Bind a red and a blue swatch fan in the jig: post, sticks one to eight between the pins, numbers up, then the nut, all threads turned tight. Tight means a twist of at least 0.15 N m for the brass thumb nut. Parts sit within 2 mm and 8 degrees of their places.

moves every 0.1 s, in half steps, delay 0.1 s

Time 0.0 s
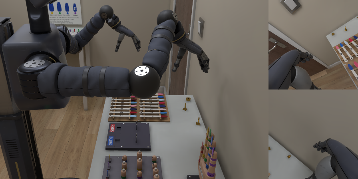C526 R556600502500600500599500511096t515488623i521606624m504606625r487607622l472604602e507579426 L492615604500600500401500489096t515512623i521394624m504394625r487393622l472396602e415619631

hold
R500496500 L500496500
R500486500e500486500 L500486500e500486500
R500470500e500470500 L500472500e500472498
R498458500e500458500 L498460500e500460500
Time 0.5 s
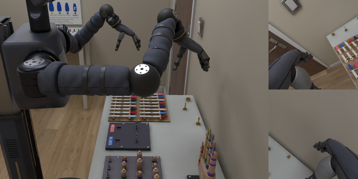C526 R556597502500600500599500511096t515488623i521606624m504606625r487607622l472604602e507578426 L493612604500600500401500489096t515512623i521394624m504394625r487393622l472396602e415617631

R498450498e500456502 L498450498e502452504
R500452498e500456502 L500450498e502450504
R500456500e500456500 L500454500e500454502
R500460500e500458500 L500460500e500460500
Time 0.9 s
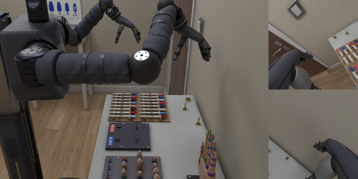C526 R555587502500600500599500511096t515488623i521606624m504606625r487607622l472604602e507568427 L492602604500600500401500489096t515512623i521394624m504394625r487393622l472396602e416607632

R500462500e500462500 L500464500e500464498
R500460500e500462500 L500460500e500462500
R500460500e500462500 L500458500e500460500
R500460500e500460500 L500460500e500460500
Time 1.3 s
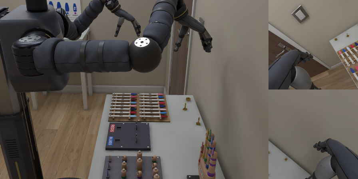C526 R556578502500600500599500511096t515488623i521606624m504606625r487607622l472604602e507559427 L492593604500600500401500489096t515512623i521394624m504394625r487393622l472396602e415598632

R500462500e500460500 L500462500e500462500
R500462500e500462500 L500462498e500462500
R500464500e500462498 L500464498e500464498
R500470500e500466498 L500470500e497470494
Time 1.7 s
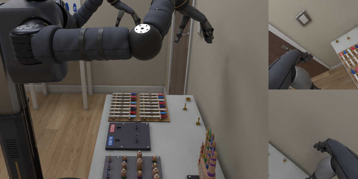C526 R556569502500600500599500511096t515488623i521606624m504606625r487607622l472604602e507551427 L492584604500600500401500489096t515512623i521394624m504394625r487393622l472396602e416589632

R500482498e500478498 L500482500e495482494
hold
hold
hold
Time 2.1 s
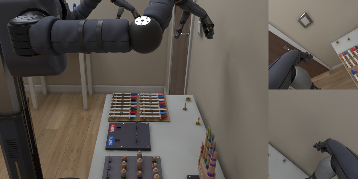C526 R556566502500600500599500511096t515488623i521606624m504606625r487607622l472604602e507546426 L492581604500600500401500489096t515512623i521394624m504394625r487393622l472396602e415585631

hold
R498498500
B500500496
B500500482
B500500464
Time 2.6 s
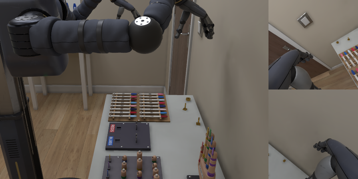C526 R555566501500600500599500511096t515488623i521606624m504606625r487607622l472604602e507546426 L493581604500600500401500489096t515512623i521394624m504394625r487393622l472396602e415585631

R501500494 B500500451
L503498494 B500500450
B500500459
B500500476
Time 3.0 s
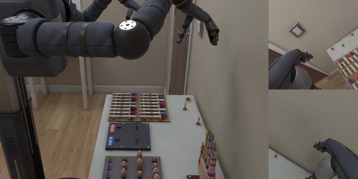C526 R555566481500600500600500498096t515488623i521606624m504606625r487607622l472604602e497546413 L506581591500600500400500502096t515512623i521394624m504394625r487393622l472396602e433585628

L497500506
R499498510
L498500504
hold
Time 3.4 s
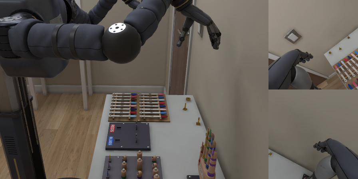C526 R554566475500600500600500493096t515488623i521606624m504606625r487607622l472604602e493546409 L510581587500600500400500507096t515512623i521394624m504394625r487393622l472396602e438585627

hold
R500500496
L498500500
hold
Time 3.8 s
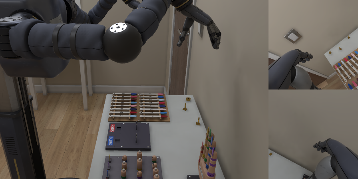C526 R554566475500600500600500494096t515488623i521606624m504606625r487607622l472604602e493546409 L510581587500600500400500506096t515512623i521394624m504394625r487393622l472396602e438585627

hold
hold
Lm500501500
Li498500500m500515500r500508501l500501501
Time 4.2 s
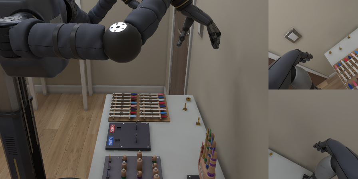C526 R554566475500600500600500494096t515488623i521606624m504606625r487607622l472604602e493546409 L510581587500600500400500506096t515512623i521394624m504394625r487393622l472396602e438585627

Li496500500m500547485r500538496l502520507
Li495500500m501555465r502563471l505552498
Lm502542453r502554450l507563471
Li498500500m502518464r502527451l505542452
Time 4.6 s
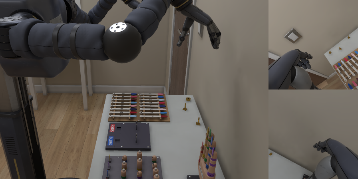C526 R554566475500600500600500494096t515488623i521606624m504606625r487607622l472604602e493546409 L510581587500600500400500506080t515512623i517394624m504439611r487433616l474420609e438585627

Lr501505473l502513461
Ll500499482
Lr501500498l500499496
L508508495t500492501i500508501r500500498l501500498
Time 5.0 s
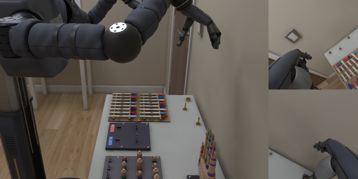C526 R554566475500600500600500494096t515488623i521606624m504606625r487607622l472604602e493546409 L510581587500600500400500506071t515512623i516395624m506457575r490460568l478461562e438585627

L519524486500502500500t500488501i500511501
L534540476500506498500t500487501i500512501
L547554467500510498500t500487500i500513500
L552562460500512498500t500487500i500514500
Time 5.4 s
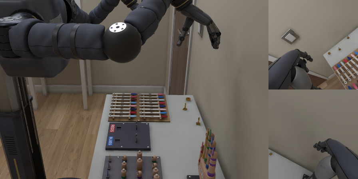C526 R554566475500600500600500494096t515488623i521606624m504606625r487607622l472604602e493546409 L514586584500600500400500509055t515501624i516406625m506457575r490460566l479461560e439585626

L556566460500514496500t500487500i500512500
L556566460500514496500t500488500i500513500
L556566458500512496500t500489500i500512500
L556566458498512496500t500491500i500512500
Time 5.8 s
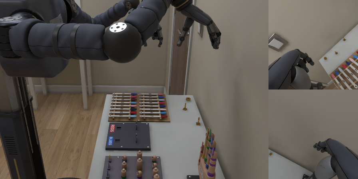C526 R554566475500600500600500494096t515488623i521606624m504606625r487607622l472604602e493546409 L526600576501600500402501519032t515486624i516422625m506457575r490460566l479461560e444590623

L556568458498514496500t500491500i500504500
L556568460500514496500t500492500i499504500
L556566460500512498500t500498499i500505499m500500499
L556566460500512498500t501486496i502519495m500500497r500499498l500500498
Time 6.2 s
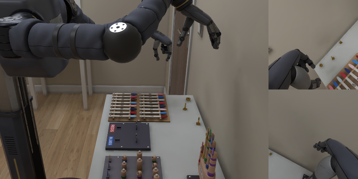C526 R554566475500600500600500494096t515488623i521606624m504606625r487607622l472604602e493546409 L538615567503600499404503528016t515475624i515431625m506457575r490460566l479461560e451598615

L556568458500512496500t500497499i500503499m500499500r500499500l500500499
L556568460498512496500t501485496i502511496m500500499r500499498l500500498
L556566460498514496500t499505502i498491503m500500502r500500501l500500501
L556566460500514496500t500499500i500502500m500500499r500501500l500500501
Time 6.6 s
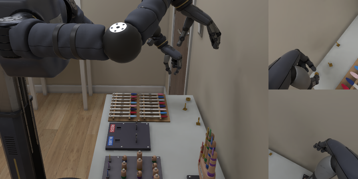C526 R554566475500600500600500494096t515488623i521606624m504606625r487607622l472604602e493546409 L550630558504600498407504537002t516466622i516442623m506456573r490460565l479461558e459605605

L556566460500512496500t499509503i498491503m500500501r500500501
L552560462500510498500
L543550469500508498500
L528540479
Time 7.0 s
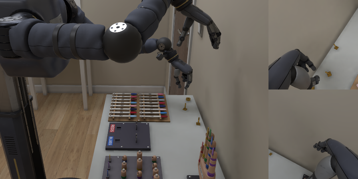C526 R554566475500600500600500494096t515488623i521606624m504606625r487607622l472604602e493546409 L562645549505600498411506546008t515470624i515437625m506456574r490460566l478461559e467609594

L511536491498502498500
L500528498
L498514500
hold
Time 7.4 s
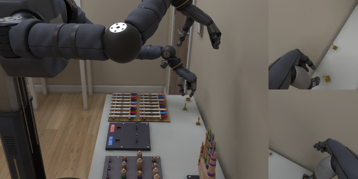C526 R554566475500600500600500494096t515488623i521606624m504606625r487607622l472604602e493546409 L566653546506600497413506548011t515472625i515435625m506456574r490460566l478461559e469610590

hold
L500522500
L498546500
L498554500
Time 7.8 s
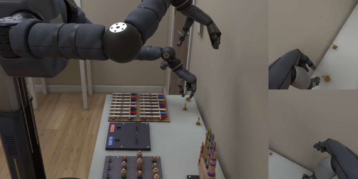C526 R554566475500600500600500494096t515488623i521606624m504606625r487607622l472604602e493546409 L566655546506600497413507548011t515472625i515435625m506456574r490460566l478461559e469611589

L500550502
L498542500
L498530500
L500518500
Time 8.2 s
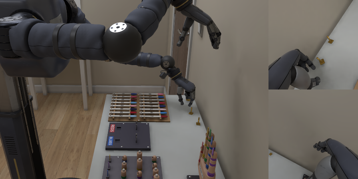C526 R554566475500600500600500494096t515488623i521606624m504606625r487607622l472604602e493546409 L566666546506600496413507548011t515472625i515435625m506456574r490460566l478461559e468613586

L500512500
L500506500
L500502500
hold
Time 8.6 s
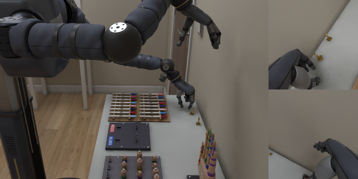C526 R554566475500600500600500494096t515488623i521606624m504606625r487607622l472604602e493546409 L566669547506600497413507548011t515472625i515435625m506456574r490460566l478461559e468613585

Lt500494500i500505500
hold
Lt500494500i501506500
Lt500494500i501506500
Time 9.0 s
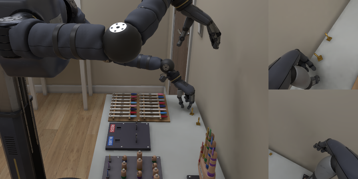C526 R554566475500600500600500494096t515488623i521606624m504606625r487607622l472604602e493546409 L566669547506600497413507548004t515467625i515439626m506456574r490460566l478461559e468613585

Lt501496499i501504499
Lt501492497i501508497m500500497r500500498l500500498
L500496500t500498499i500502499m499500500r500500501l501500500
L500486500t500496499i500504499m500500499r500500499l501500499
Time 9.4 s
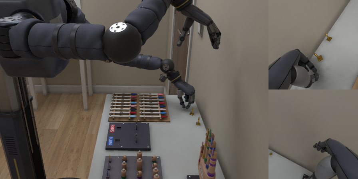C526 R554566475500600500600500494096t515488623i521606624m504606625r487607622l472604602e493546409 L566669547506600497413507548000t516460623i517447624m506456573r490460565l478461558e468613585

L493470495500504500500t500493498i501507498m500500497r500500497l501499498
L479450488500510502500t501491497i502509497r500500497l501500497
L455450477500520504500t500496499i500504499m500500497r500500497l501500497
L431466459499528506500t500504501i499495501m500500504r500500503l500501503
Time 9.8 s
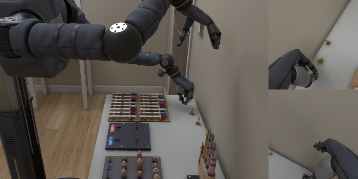C526 R554566475500600500600500494096t515488623i521606624m504606625r487607622l472604602e493546409 L563661545505600496415506553000t515459623i517448624m506456570r490460563l479461556e467612588

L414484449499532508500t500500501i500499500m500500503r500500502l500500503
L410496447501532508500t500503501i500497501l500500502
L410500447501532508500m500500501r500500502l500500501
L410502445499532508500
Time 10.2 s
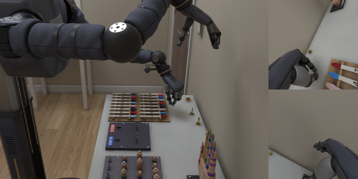C526 R554566475500600500600500494096t515488623i521606624m504606625r487607622l472604602e493546409 L544658534499600496430502571000t515461624i517445625m506456573r490460565l479461559e461613593

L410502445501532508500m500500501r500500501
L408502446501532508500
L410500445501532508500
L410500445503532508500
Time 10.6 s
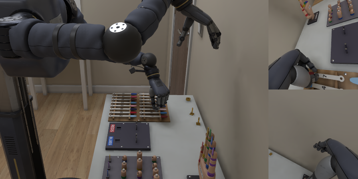C526 R554566475500600500600500494096t515488623i521606624m504606625r487607622l472604602e493546409 L523658522493600498449498586000t515462624i517444625m506456574r490460566l479461559e457614595

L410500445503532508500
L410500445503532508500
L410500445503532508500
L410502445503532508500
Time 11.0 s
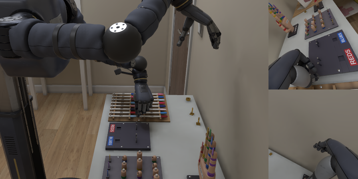C526 R554566475500600500600500494096t515488623i521606624m504606625r487607622l472604602e493546409 L503658510488599503472494596000t515462624i517444625m506456574r490460566l479461559e455616594

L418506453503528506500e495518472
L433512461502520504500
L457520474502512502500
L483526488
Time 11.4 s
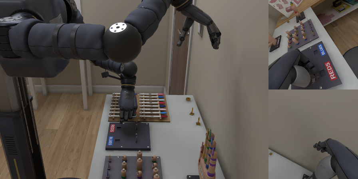C526 R554566475500600500600500494096t515488623i521606624m504606625r487607622l472604602e493546409 L486660500486599508491491599000t515462624i517444625m506456574r490460566l479461559e454620589

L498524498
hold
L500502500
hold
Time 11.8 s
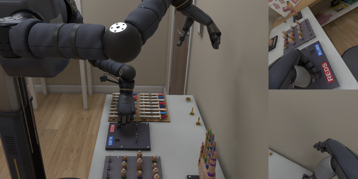C526 R554566475500600500600500494096t515488623i521606624m504606625r487607622l472604602e493546409 L485664500486599508492491599000t515462624i517444625m506456574r490460566l479461559e453621587

hold
L511480505500490500500t500509500i499491500
L528460513498476498500
L553460524498458496500i499492500
L572470532498444496500
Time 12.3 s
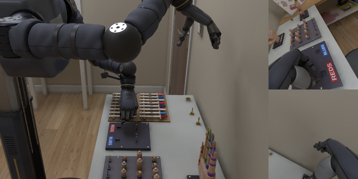C526 R554566475500600500600500494096t515488623i521606624m504606625r487607622l472604602e493546409 L490658501486599505479492597008t515470624i516437625m506456574r490460566l479461559e452620589

L582480535497438494500
L586490537497436492500
L584496537499436494500
L584498535501438494500
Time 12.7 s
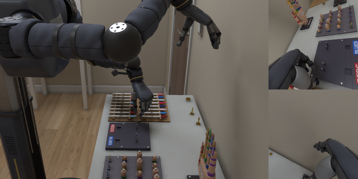C526 R554566475500600500600500494096t515488623i521606624m504606625r487607622l472604602e493546409 L508655509489599497436495577011t515471624i516435625m506456574r490460566l479461559e450620591

L586500535501438492500
L586500535501436492500
L586498535503436494500
L586498535503438494500
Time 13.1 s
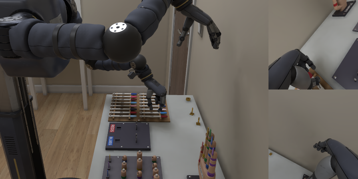C526 R554566475500600500600500494096t515488623i521606624m504606625r487607622l472604602e493546409 L527654517496600494408499538011t515471624i516435625m506456574r490460566l479461559e449623584

L586500533505438493500
L586500533505436493500
L586500533506436495500
L586500533508438495500e565480451
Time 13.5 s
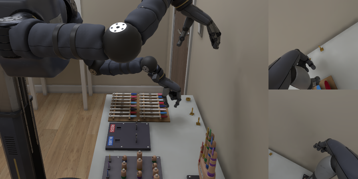C526 R554566475500600500600500494096t515488623i521606624m504606625r487607622l472604602e493546409 L547654525502600496400502491011t515471624i516435625m506456574r490460566l479461559e455626571

L586498531508438495500e586458473
L586498533508438497500e592446476
L578498530506450497500e577450466
L563500525504464498500e554462462
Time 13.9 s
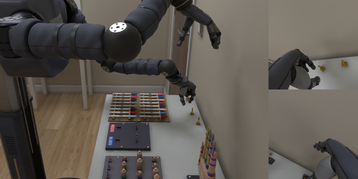C526 R554566475500600500600500494096t515488623i521606624m504606625r487607622l472604602e493546409 L566654533505600503415505448011t515471624i516435625m506456574r490460566l479461559e472618563

L534512512502480498500
L508524503
L498520500
hold
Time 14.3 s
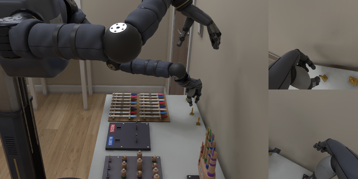C526 R554566475500600500600500494096t515488623i521606624m504606625r487607622l472604602e493546409 L572658535505600504422507437011t515471624i516435625m506456574r490460566l479461559e479613557

hold
hold
L500512500
L498524500
L496530498
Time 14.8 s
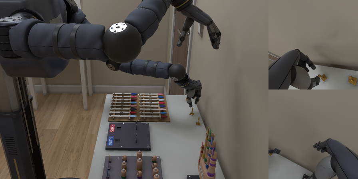C526 R554566475500600500600500494096t515488623i521606624m504606625r487607622l472604602e493546409 L572659535506600504422507437011t515471624i516435625m506456574r490460566l479461559e479613557

L498528498
L498526500
L500524500
L500520500
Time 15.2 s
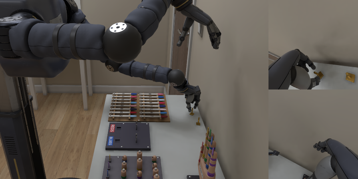C526 R554566475500600500600500494096t515488623i521606624m504606625r487607622l472604602e493546409 L572665535505600504422507438011t515471624i516435625m506456574r490460566l479461559e478614556

L500512500t500496500i500504500
L500506500t500495500
L500502500i500505500
Lt500496500i500505500
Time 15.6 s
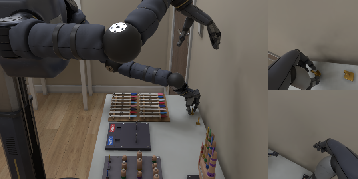C526 R554566475500600500600500494096t515488623i521606624m504606625r487607622l472604602e493546409 L572669535505600504422507437007t515469624i516437625m506456574r490460566l479461559e478614555

Lt500496500i501505500
Lt500496500
Lt500498499i500503499
Lt500494498i501507498m500500498r500500498l500499499
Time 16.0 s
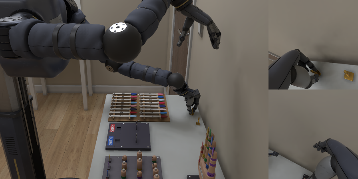C526 R554566475500600500600500494096t515488623i521606624m504606625r487607622l472604602e493546409 L572669535505600504422507438000t515464624i516443626m506456574r490460566l479461559e478614555

Lt500499500i500502500m499500500r499500500l500499500
Lt500495499i501505499m500500499r500500499l500500499
Lt501491497i501509497m500500497r500500497l500500497
Lt501490496l501500497
